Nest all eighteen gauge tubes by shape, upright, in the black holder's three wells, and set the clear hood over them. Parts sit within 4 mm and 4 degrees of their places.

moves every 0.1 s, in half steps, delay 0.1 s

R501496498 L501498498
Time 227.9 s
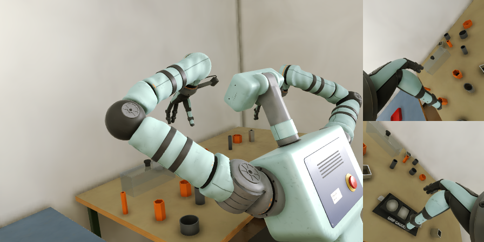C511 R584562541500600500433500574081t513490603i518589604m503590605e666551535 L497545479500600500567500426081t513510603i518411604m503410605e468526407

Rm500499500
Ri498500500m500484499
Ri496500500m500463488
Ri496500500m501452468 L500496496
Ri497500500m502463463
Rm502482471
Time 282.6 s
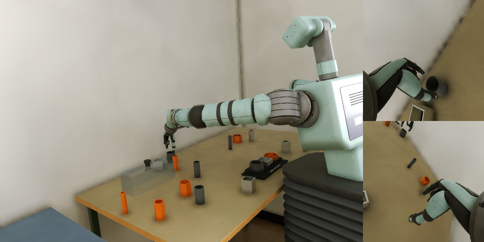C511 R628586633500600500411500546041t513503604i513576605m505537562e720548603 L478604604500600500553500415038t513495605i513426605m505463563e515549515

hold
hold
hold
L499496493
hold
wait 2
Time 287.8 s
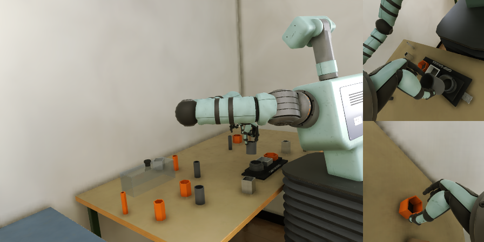C511 R576607666500600500428500570041t513503604i513576605m505537562e656564612 L571589549494599488415489449025t513487604i513436606m505462553e504539489

L517514488500506500500
L510514494
L504510497
L501510498
L501510498
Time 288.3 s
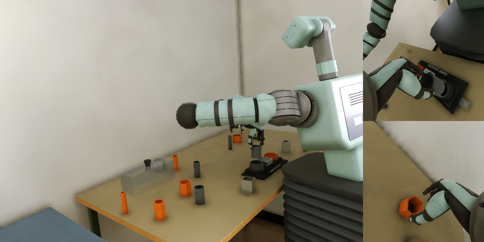C511 R576607666500600500428500570041t513503604i513576605m505537562e656564612 L575593546494599488413489453025t513487604i513436606m505462553e505542491

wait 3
L503498499
R501498498t500502500i500498500
R503512499499498502500t500504500i500496500 L498504499499500497500
R504524500t500502500i500498500 L496510498
R504522500t500504500i500496500 L498508499
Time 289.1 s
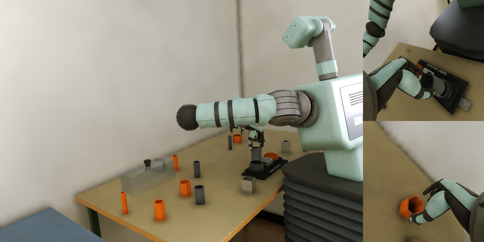C511 R576608667500600500428500569039t513504604i513574605m505537562e656565612 L574595547495599487412489453025t513487604i513436606m505462553e505544491

R503512499t500500501i500501500 L501504498
R501504498t500499500i500501500 L504502497
Rt500499500 L503502499
R502496496 L502502501
L502502501503500499500
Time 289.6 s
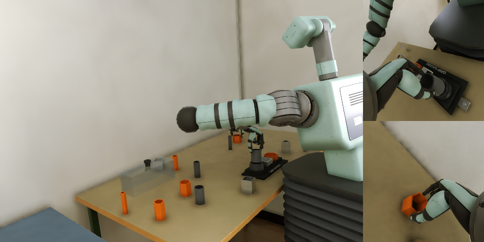C511 R576612667500600500428500569038t513505605i513574605m505537562e656566611 L574597547495599487412490453025t513487604i513436606m505462553e505546491

L499504493514500493500
L494504484523500489500
L495502487518500491500
hold
hold
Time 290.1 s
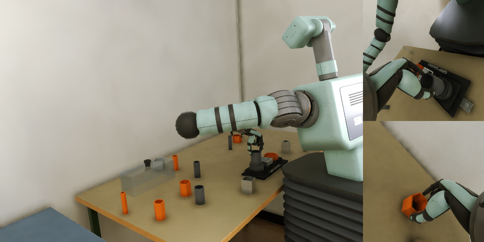C511 R576612667500600500428500569037t512505605i513574605m505537562e656566611 L574598545501600499412501452025t513487604i513436606m505462553e504549482

hold
hold
hold
L503498499
hold
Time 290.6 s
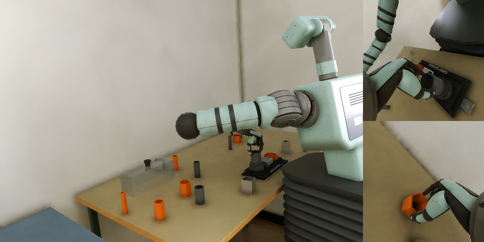C511 R576612667500600500428500569037t512505605i513574605m505537562e656566611 L574598546502600500412501452025t513487604i513436606m505462553e504549482

hold
hold
Rt500504500i500495500 L501510498
R502498496 L502526496
Rt500504500i500495500 L502532496
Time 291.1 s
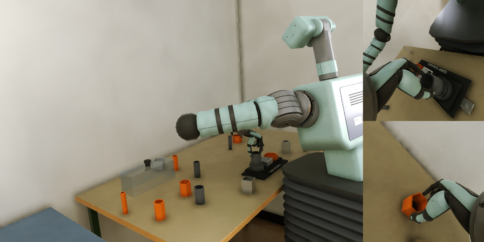C511 R576612667500600500428500569035t512507605i513572605m505537562e656566611 L574601546502600500412501452025t513487604i513436606m505462553e504550482

Rt500504500i500495500 L504532497503500499500
Rt500504500i500495500 L504524497
Rt500499500i500498500 L504512497
Rt500503500i500496500 L503504499
Rt501509499i501492499m500500497
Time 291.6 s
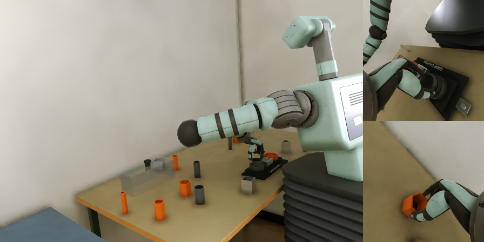C511 R576612667500600500428500569031t512509605i513567605m505537562e656566611 L574608545502600501412502452025t513487604i513436606m505462553e505555481

Rt501513499i501488499 L501498498
hold
Rt501514498i501487498m500500497
hold
R501494498m500500497 Lt502491499i501510498
R502482496m500500497 Lt500497500i500503500
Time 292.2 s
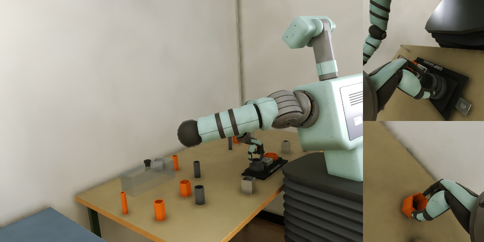C511 R576612667500600500428500569028t513511604i513566605m505537558e656566611 L574608545502600501412502452025t513487604i513436606m505462553e505556481

R503470495500498500500 L501500498t500501500i500499500
R506462483500496500500 Lt500501500i500499500
R507456466500490500500m500500498 L501496498t500502500i500498500
R511452439497480501500 L503480499t500503500i500498500
R514450414496472500500 L500464500t500506500i500494500m500500501
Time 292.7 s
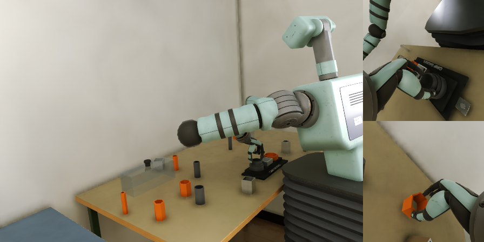C511 R577605663500600500425500566028t513511604i513566605m505537555e660565613 L574608545502600501412502452028t513488604i513434606m505462553e505555481

R518458400494466499500 L495462502500496500500t500510500i500490500m500501505
R521468395494464499500m500501499 L486464507500492500500t500507500m500500505
R522474393494462499500 L468470516500484500500m500500505
R520478392492462498500 L451476523500474500500i500499500m500500505
R520484392492462498500 L441484527500468500500
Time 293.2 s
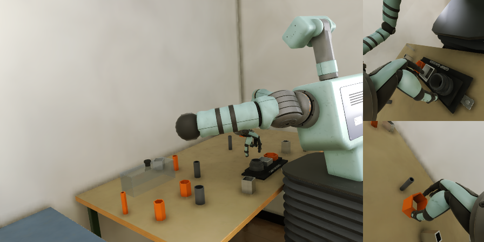C511 R581595636500600497408501540029t513511604i513566605m505538553e674565614 L570599547502600501416502446041t513497604i513424606m505463558e504549479

R522488393492460498500 L434494531500466500500
R524490392492460498500 L434498531502464501500
R524492392493462497500 L435498529501462503500m500500501
R525496390493464497500 L439496526499464502500
R525498390493464497500 L439496526499464502500
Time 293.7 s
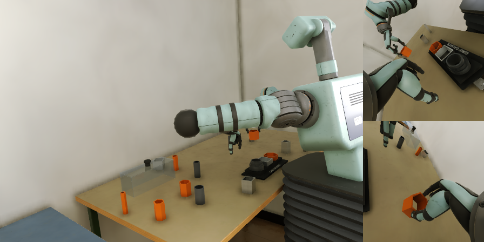C511 R588592607503600493400504505029t513511604i513566605m505538553e680565614 L552597556502600501438502421041t513497604i513424606m505463562e503545473

R527498391495464497500 L442498525501462503500
R527498396495466497500 L442498524502462501500
R524502412495474496500e486514496 L443498522502464501500
R519506432497480496500 L445498523501464503500
R512510457496488498500 L445496523499462502500
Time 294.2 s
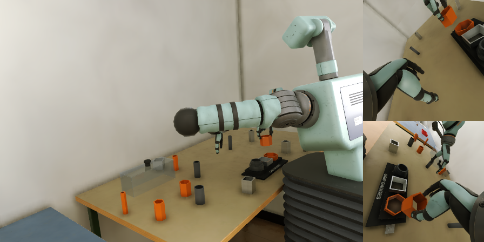C511 R595593579509599491404506474029t513511604i513566605m505538553e680567613 L535597563501600501469502405041t513497604i513424606m505463562e503543472

R506512478498494499500 L448496522499462502500
R503512488 L449498520501464503500
R503512495 L449498520502464501500
R503512499 L449496518500464500500
R503510499 L449496518499464502500
